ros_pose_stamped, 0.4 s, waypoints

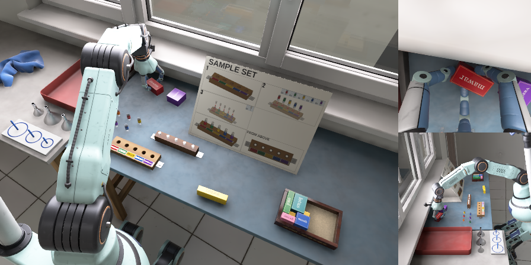R 621 236 31, 15 -3 -99, -33 -94 -2, 43, tips 0 -29 146, 27 15 146, -25 14 147. Base. Camera -130 -317 830, 57 24 -78, 41 -91 2
pose: {position: {x: 0.6214, y: 0.2359, z: 0.0311}, orientation: {x: 0.983, y: -0.170, z: 0.075, w: 0.003}}
gripper: {position: 0.0427}
thumb: {thumb_x: 0.0000, thumb_y: -0.0287, thumb_z: 0.1465}
index: {index_x: 0.0267, index_y: 0.0147, index_z: 0.1463}
middle: {middle_x: -0.0252, middle_y: 0.0141, middle_z: 0.1466}
base: {forward: 0.0000, left: 0.0000, turn_left: 0.000}

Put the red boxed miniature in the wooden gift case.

pose: {position: {x: 0.6139, y: 0.2296, z: 0.0673}, orientation: {x: 0.986, y: -0.153, z: 0.074, w: 0.006}}
gripper: {position: 0.0275}
thumb: {thumb_x: 0.0000, thumb_y: -0.0251, thumb_z: 0.1455}
index: {index_x: 0.0205, index_y: 0.0118, index_z: 0.1447}
middle: {middle_x: -0.0189, middle_y: 0.0108, middle_z: 0.1448}
